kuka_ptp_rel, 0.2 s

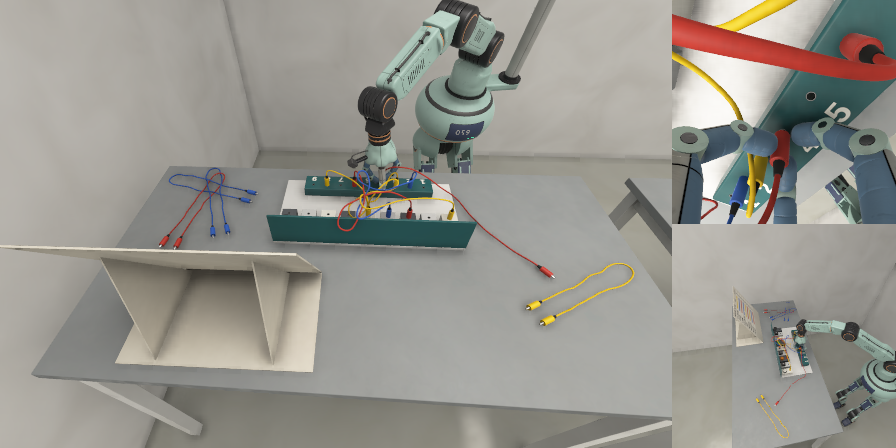R joints 46 54 53 13 72 138, 451 -445 54, 2 13 -99, -99 15 0, 13, tips 0 -14 131, 14 8 141, -11 8 130. Torso joints 255. Base. Camera 1170 -647 688, -67 5 -74, 10 99 -2

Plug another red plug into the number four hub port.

PTP_REL {A1 -0.06, A2 -0.10, A3 0.14, A4 -0.04, A5 -0.08, A6 0.07}
GRIP(0.0)
